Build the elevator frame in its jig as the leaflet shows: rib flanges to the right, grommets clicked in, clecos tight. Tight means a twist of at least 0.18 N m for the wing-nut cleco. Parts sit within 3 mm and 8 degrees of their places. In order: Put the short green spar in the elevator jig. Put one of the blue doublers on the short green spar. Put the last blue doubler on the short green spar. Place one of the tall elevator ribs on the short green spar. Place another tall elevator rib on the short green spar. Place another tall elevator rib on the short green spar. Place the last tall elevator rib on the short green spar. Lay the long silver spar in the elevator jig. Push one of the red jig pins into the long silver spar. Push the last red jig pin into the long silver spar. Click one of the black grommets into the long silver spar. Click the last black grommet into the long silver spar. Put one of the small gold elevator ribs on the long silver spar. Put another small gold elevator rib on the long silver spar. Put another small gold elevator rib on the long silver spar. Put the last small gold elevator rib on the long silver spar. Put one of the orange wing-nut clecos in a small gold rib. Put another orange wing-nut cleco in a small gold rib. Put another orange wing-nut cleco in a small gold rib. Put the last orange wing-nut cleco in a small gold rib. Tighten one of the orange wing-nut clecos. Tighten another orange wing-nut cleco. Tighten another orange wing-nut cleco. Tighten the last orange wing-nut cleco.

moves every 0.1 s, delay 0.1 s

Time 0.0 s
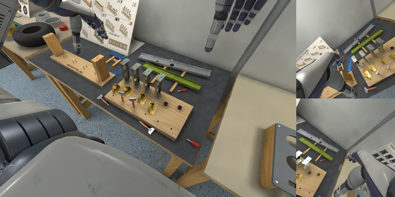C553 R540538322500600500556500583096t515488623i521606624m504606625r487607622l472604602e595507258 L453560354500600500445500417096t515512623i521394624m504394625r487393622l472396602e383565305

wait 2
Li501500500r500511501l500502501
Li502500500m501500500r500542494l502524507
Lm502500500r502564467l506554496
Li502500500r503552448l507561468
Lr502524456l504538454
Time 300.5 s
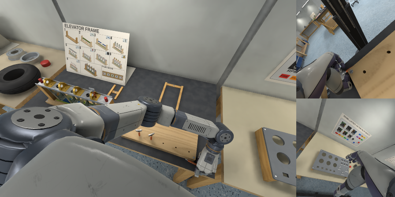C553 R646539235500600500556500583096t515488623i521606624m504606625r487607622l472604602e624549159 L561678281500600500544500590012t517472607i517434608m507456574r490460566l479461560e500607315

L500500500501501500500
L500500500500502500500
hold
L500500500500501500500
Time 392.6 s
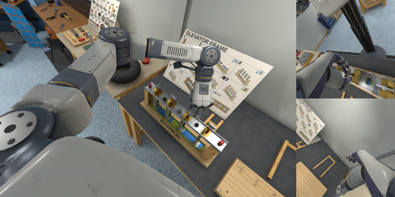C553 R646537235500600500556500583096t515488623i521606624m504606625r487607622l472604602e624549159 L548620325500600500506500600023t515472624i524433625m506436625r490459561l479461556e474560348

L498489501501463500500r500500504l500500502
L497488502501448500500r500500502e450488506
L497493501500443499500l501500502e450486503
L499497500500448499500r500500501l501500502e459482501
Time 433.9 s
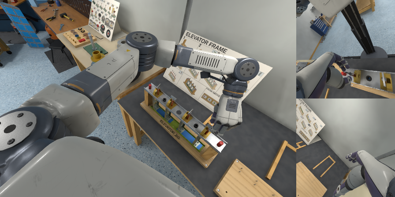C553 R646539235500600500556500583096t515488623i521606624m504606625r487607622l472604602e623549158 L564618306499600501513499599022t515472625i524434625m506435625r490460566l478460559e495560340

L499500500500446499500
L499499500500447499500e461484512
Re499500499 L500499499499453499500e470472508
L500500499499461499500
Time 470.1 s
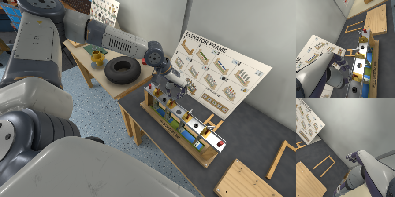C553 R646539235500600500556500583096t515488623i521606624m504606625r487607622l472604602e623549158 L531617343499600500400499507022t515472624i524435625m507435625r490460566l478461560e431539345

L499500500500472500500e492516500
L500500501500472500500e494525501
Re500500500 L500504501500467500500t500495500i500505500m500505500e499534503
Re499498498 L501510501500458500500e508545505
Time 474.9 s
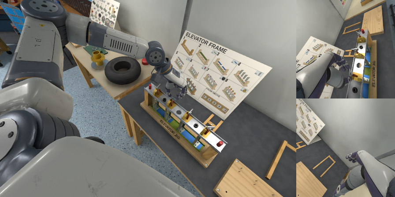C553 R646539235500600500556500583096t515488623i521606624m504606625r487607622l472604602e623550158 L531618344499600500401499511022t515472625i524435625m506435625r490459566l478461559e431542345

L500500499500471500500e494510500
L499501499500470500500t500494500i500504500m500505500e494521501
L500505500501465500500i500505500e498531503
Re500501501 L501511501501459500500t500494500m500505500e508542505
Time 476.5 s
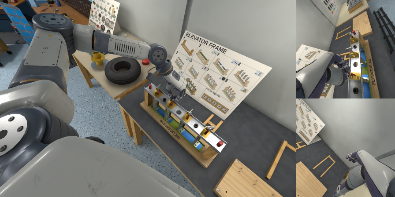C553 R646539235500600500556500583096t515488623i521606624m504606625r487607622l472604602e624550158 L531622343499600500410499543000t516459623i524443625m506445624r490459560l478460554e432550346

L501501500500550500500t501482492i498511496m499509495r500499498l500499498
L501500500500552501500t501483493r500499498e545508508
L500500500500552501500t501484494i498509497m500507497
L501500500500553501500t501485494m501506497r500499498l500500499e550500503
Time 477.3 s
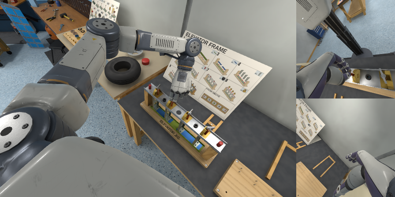C553 R646540235500600500556500583096t515488623i521606624m504606625r487607622l472604602e623549158 L531622343501600500537500593000t517459623i524443625m506446624r490457556l478459551e465555349

L500500500501553501500t500500499i500499500m500499500e530494495
L500500501501538501500t500502500i500498500m500497500
L500500501501518501500t500504500i500496500m500495500
Lt499509501i500493500m500491501r500501502l500500501
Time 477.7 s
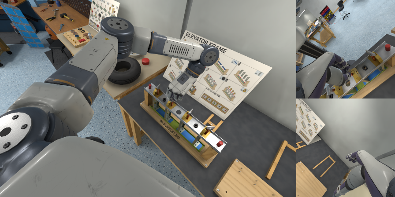C553 R646539235500600500556500583096t515488623i521606624m504606625r487607622l472604602e623549158 L531621343501600500584500554004t518461623i524440625m506445624r490457556l478459551e476553348

Lt498511501i500492500m500492501r500502506l501502505
Lt498508501i500496500m500494501r500502504l500501504
L500500500501499500500t499503500i501500500m500497501r500503504
L500496500501483500500i500502500r500502504l501502503
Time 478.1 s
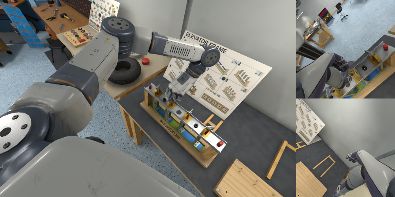C553 R646539235500600500556500583096t515488623i521606624m504606625r487607622l472604602e623549158 L531621343500600500585500553022t516472624i524433625m506436625r490459561l478460555e477553347

Re499500500 L500489500500461500500l501502503e482498504
L499489501500448500500m500499500l501501503e472499506
L499494501500444500500r500499502e464501506
L499499500500443500500e456504504
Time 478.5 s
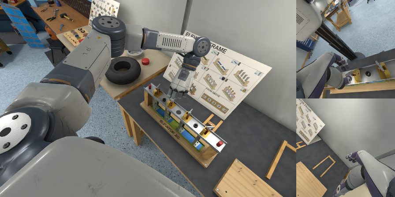C553 R646540235500600500556500583096t515488623i521606624m504606625r487607622l472604602e623550158 L531618344499600501543499590021t516471624i524435625m506435625r490461564l479462558e470553349

L500500500499443499500l500499501e453501503
L500500500499443499500
L500500500500443499500l500500501
L499500499500444499500e451493493
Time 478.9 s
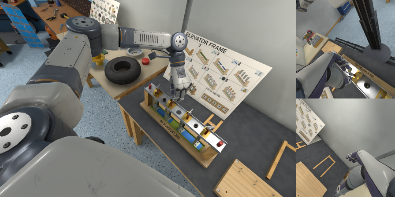C553 R646539235500600500556500583096t515488623i521606624m504606625r487607622l472604602e623550158 L531618344498600500461499592021t516471624i524435625m506434625r490460566l479461559e451554350

L499500500500444499500
L500499500500450499500e466480491
L500500499500459499500
L501499499501464499500
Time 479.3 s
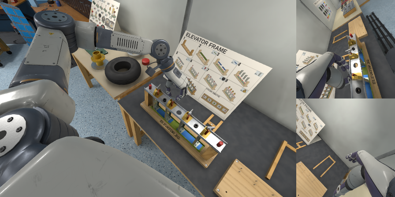C553 R646540235500600500556500583096t515488623i521606624m504606625r487607622l472604602e624549158 L531618344498600499408499540021t516471624i524435625m506434625r490460566l479461560e434549347

L501500499500466500500
L500500499500469500500
L499500499500470500500e493503498
L500500499500470500500t499499500i500502500m500502500e493519500
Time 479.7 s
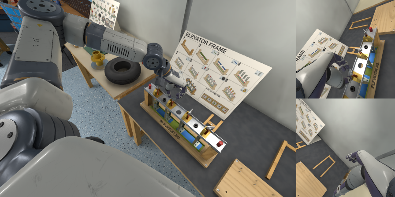C553 R646539235500600500556500583096t515488623i521606624m504606625r487607622l472604602e623549158 L530618343499600499400499493021t516471624i524435625m506434625r490460566l479461560e430541345

L500505500500465500500t499496500i500504500m500505500e499532502
Re499498498 L501510501501459500500i500505500e507539504
L501511502501464499500t500496500i500499500m500505500e510539503
Re499498498 L501506501501490499500t500497500i500498500m500505500e501521500
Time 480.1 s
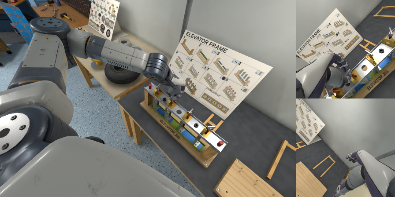C553 R646539235500600500556500583096t515488623i521606624m504606625r487607622l472604602e624550159 L531621343499600499417499444014t515468624i524439625m506439625r490460566l479461560e429553345

L500503500500516500500t500497500m500505500e492503497
L499501500500530501500t500497500m500503500e490485498
Re501500502 L499500500500534500500t500497500e496473499
L499500501500535500500t501493498i500505499m500504498l500500499
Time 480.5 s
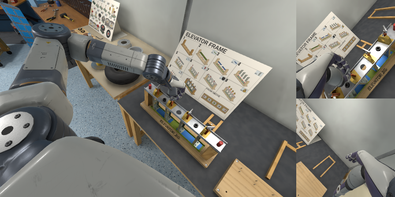C553 R646539235500600500556500583096t515488623i521606624m504606625r487607622l472604602e623549158 L531622343499600500407499464009t515465624i524436625m506444625r490460566l479461560e428556345

L500499501499534500500t502478491i498513496m499511494r500500498l500500498e501487500
L501500500499533500500t504466481i497521492m499517490r500500497l501500497
L501500501500534499500t504468482m499514492e509500503
L501499500500536499500t503471484r500500497l501499497
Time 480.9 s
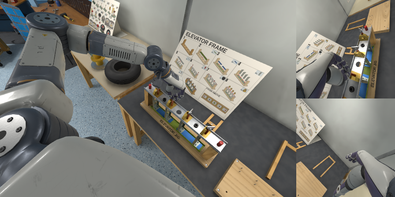C553 R646539235500600500556500583096t515488623i521606624m504606625r487607622l472604602e623549159 L530622344498600500401498513000t516458622i523440624m504449623r490460563l479461558e429549345

L501499499499539500500t503473485r500500497
L500499499499543500500t502474487i498516494m501512494l500500498e525513507
L501499499500548500500t502476488i498514494m501511494r500500497l500500498
L501500499500552500500t501478489i498513495m500510494l500500498e540508507
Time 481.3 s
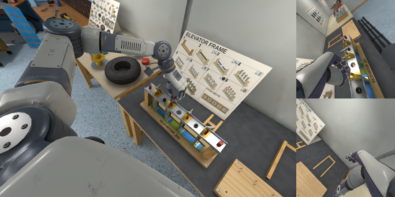C553 R646539235500600500556500583096t515488623i521606624m504606625r487607622l472604602e623550158 L530622344499600500425499566000t517458622i524441624m506448623r491460560l479461555e436554347

L500500499500553500500t499481491i498510496m499509495r500499497l500499498
L500500499500553500500t498484493i499508497m500507496l500499498e549502504
L500500500500553501500t499485494r499499498
L500499500501553501500m500506497r499499499l500499499e545497498
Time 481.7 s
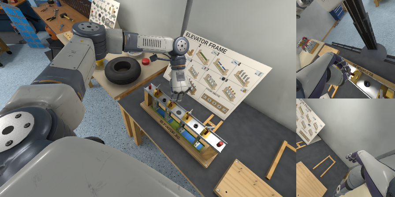C553 R646539235500600500556500583096t515488623i521606624m504606625r487607622l472604602e623549158 L531621343500600500493500600000t516459622i523441624m506448623r491459557l479460552e454556350

Re499498499 L500500500501553501500t498485494i498507498l500499499
L499500500501553501500t499492497i499504499m499504499e537494495
L499500500501553501500t500499500i500501500m500501500l500501500
L499500501501543501500t500502500i501498500m500498500r501501500
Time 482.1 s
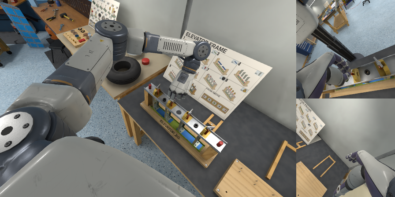C553 R646539235500600500556500583096t515488623i521606624m504606625r487607622l472604602e623549158 L531621343501600500565500576000t517460623i523441625m506448624r490458557l478458551e471556349

L499500501501523501500t500504500i501496500m501496500
Lt499508500i500493500m500489500r500500502l501500502
Lt498510500i500492500m500489501r500501504l500500502
Lt498508501i500495500l501501505
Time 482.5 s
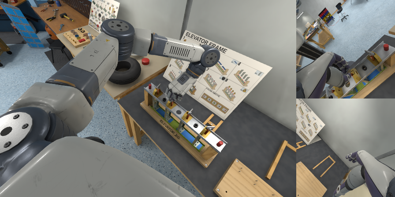C553 R646539235500600500556500583096t515488623i521606624m504606625r487607622l472604602e623549158 L530621343500600500585500553013t517466623i524435625m507441624r490459558l478460552e477555348

Lt499504501i500501500m500496501r500501506l500501503
L501497500500490500500e497495501
L501490500500468499500l500500502
L500488501500451499500r500500502
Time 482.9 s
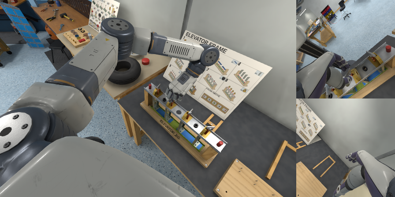C553 R646539235500600500556500583096t515488623i521606624m504606625r487607622l472604602e623550158 L531621343500600501578500562022t515472624i524434625m506435625r491460564l478461556e476554348

L499493501500446500500e464502505
L498498501500445500500r500499501l500500502e461500505
L499500500500444500500
L500500499499444499500e451502501
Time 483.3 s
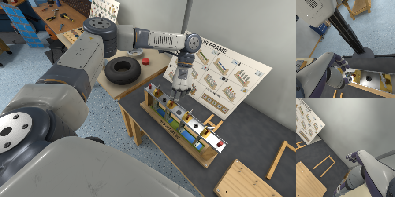C553 R646539235500600500556500583096t515488623i521606624m504606625r487607622l472604602e623549158 L531618344499600501511499599022t515472624i524434625m506435625r491460565l478461558e464554350

L500499500500444499500
L499500500500444499500e449495495
L499500500500443499500
L500500499500448499500e461487491
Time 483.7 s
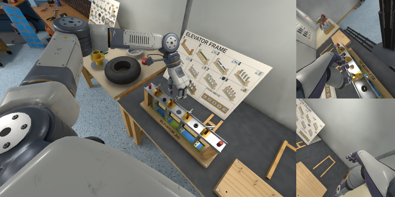C553 R646539235500600500556500583096t515488623i521606624m504606625r487607622l472604602e623550158 L531618344498600501434498575022t515472624i524434625m506435625r491460566l478461559e443554349

L500500499500456499500e472482492
L500499499500462499500
L501500500500464499500e489481495
L500500499500467499500
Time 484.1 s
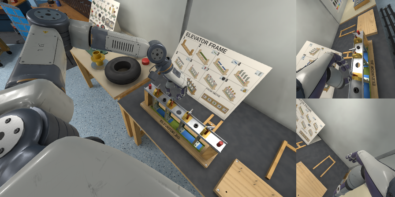C553 R646540235500600500556500583096t515488623i521606624m504606625r487607622l472604602e623550158 L531618344499600500402499521022t515472624i524434625m506435625r491460566l478461559e431547346

L500500499500468499500e494498498
L499501499500468500500t500497500i500502500m500503500e493515499
L500505500500465500500t500495500i500503500m500504500e498529501
Re501501500 L501510501500460500500i500503500m500504500e504538503
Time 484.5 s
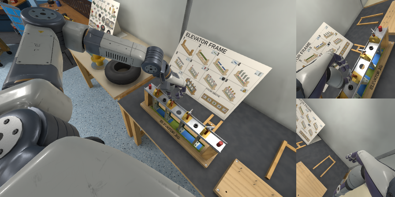C553 R646539235500600500556500583096t515488623i521606624m504606625r487607622l472604602e623549158 L530618343499600499403499474019t515470624i524435625m506436625r491460566l478461559e428546345

L501510502500466499500t500496500i500498500m500504500e509536502
L501506501500491499500t500496500m500504500e500521499
L500502500500517500500t500496500m500504500e493501497
Re500501501 L499501500500530501500t500498499i500501500m500501500e494480499
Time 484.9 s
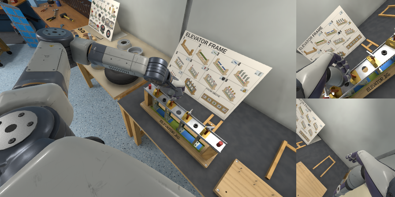C553 R646540235500600500556500583096t515488623i521606624m504606625r487607622l472604602e623550158 L531622343500600499415499448012t516465624i524434625m506442625r491460566l478461559e429560345

Re501503501 L499501500500533500500t501487495i499508498m499505497r500500499l501500499e499472500
L500500501500533500500t503472487i498516495m499512493r500500497l501500497
L501499501500533500500t505460476i496524491m499519489
L500500502500533500500t504465479m499517490r499500497
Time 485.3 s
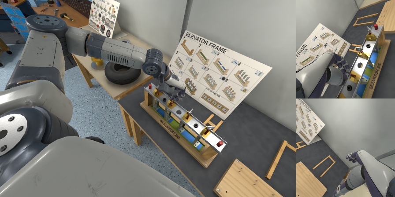C553 R646539235500600500556500583096t515488623i521606624m504606625r487607622l472604602e623550158 L530622343499600499400499493002t518458622i524437625m506445623r491460564l479461557e428551345

L500500502500533499500t503467480r499500497l500500498e509503503
L500500501500535499500i499522491m500517490l500499498
L501500500500540500500t500469481i500519492r500500497l501499498
L501500500500545500500t498472484i499518493m499513493r500499497l501499498e529512508
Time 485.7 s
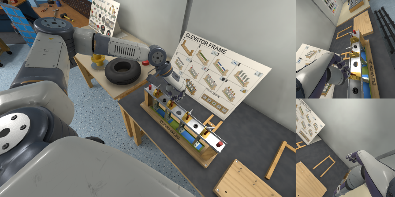C553 R646540235500600500556500583096t515488623i521606624m504606625r487607622l472604602e623550158 L531623344499600500409499542000t520455621i522440624m506448622r490460561l479460555e431553346

L501500499499550500500t496477488i498514495m500510495l500499498
L501499500500555501500r500499497l500500498
L500500500500559501500t493479489m498508495l500500498e554503506
L500500500500560501500t491482491i499512496m498506496r500499498l500499498
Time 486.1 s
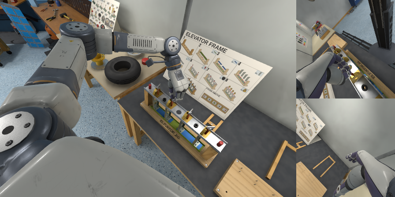C553 R646539235500600500556500583096t515488623i521606624m504606625r487607622l472604602e623549158 L531622343500600500463500593000t522456622i523440624m508449622r490459557l479459552e445557349

L500500499501560501500t490484493i499510497m498505497r500499499
L500500499501559501500t493487494i500509497e547496496
Re500500499 L500500500501560501500t496493498i500504499m500503499
L500500500501559501500t501499500i500499500m501500500r500501500l500501501e535491494
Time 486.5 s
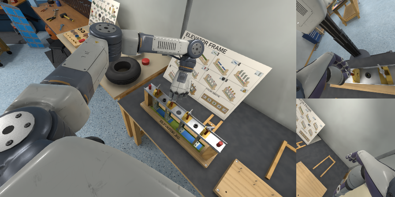C553 R646540235500600500556500583096t515488623i521606624m504606625r487607622l472604602e623550158 L531623343501600500547500588000t520457622i523440625m506449623r490458556l478458551e467558349

L499500501501545501500t501502500i499497500m501498500
L499500501501521501500t500503499i499495500m500496500
Lt497510500i500493500m500490501r500501502l501501502
L500500501501501500500t494513501i501492500m500490502r500499504l501502503
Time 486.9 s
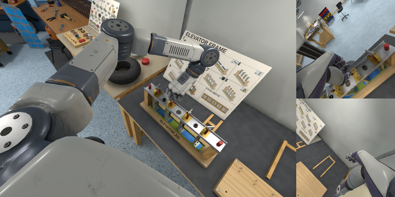C553 R646539235500600500556500583096t515488623i521606624m504606625r487607622l472604602e623549159 L530622343500600500585500553004t522460622i522436625m507446623r490459556l478459551e476555348

L500500501i501496501m500492502r500501505l501501505
Lt496505501i501502500m500495501l500501504
Li501505500r500500502
L500496500500485500500t499500501r500500502l500500502
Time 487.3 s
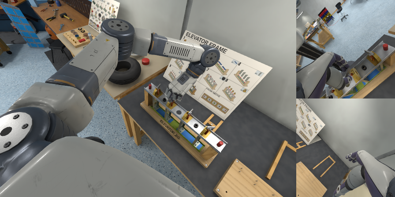C553 R646539235500600500556500583096t515488623i521606624m504606625r487607622l472604602e623549158 L531622343501600500585499553022t516471624i523432625m507436625r490460562l478461556e477555348

L500489500500462501500r500500502e485498504
L500489500500447501500r500500502l501500502e473499505
L500494500500443500500r500500502e464502506
Re500499499 L499499500500442500500r500500502e455504504
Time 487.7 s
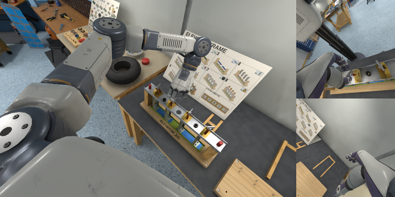C553 R646539235500600500556500583096t515488623i521606624m504606625r487607622l472604602e623550158 L531618343499600501543500590021t515471624i524435625m507435625r490460564l479461558e471554349

L499500500500442500500l500500501
L499500500500441499500e445499499
L499501500500442499500
L499500500500443499500e448493493
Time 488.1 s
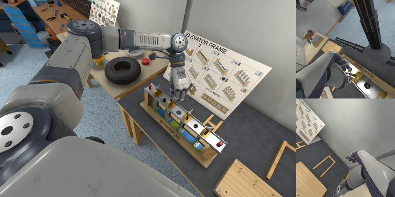C553 R646540235500600500556500583096t515488623i521606624m504606625r487607622l472604602e623550158 L531619343498600500460499592021t515471624i524435625m507435625r490460565l479461560e451556350

L500500500500445499500
L500499499500451499500e465485491
L500499499500460498500e478481493
Re500500501 L500499499500466499500
